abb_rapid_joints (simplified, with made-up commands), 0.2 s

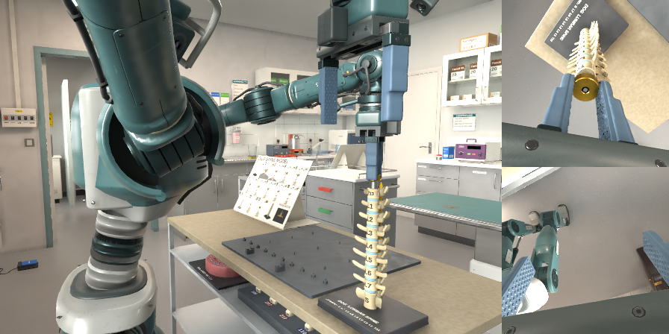R joints 29 121 2 118 -49 104 -155, 257 -384 1255, 0 0 -100, 0 -100 0, 110. L joints 104 -21 -83 43 -82 101 -166, 461 -163 1150, 0 0 -100, 79 61 0, 23. Torso joints 453. Base. Camera 3 -739 1233, 32 94 -10, 95 -32 -1
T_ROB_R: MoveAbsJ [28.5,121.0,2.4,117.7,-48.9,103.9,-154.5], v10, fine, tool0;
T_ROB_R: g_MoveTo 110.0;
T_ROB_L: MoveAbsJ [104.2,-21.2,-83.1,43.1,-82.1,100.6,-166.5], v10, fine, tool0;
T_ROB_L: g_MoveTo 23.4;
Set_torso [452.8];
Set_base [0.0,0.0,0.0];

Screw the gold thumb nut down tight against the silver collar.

T_ROB_R: MoveAbsJ [28.4,121.1,2.5,117.7,-48.9,103.8,-154.5], v10, fine, tool0;
T_ROB_L: MoveAbsJ [104.2,-21.2,-83.1,42.9,-82.1,100.6,-166.7], v10, fine, tool0;
T_ROB_L: g_MoveTo 33.4;
Set_base [-0.1,0.0,0.0];
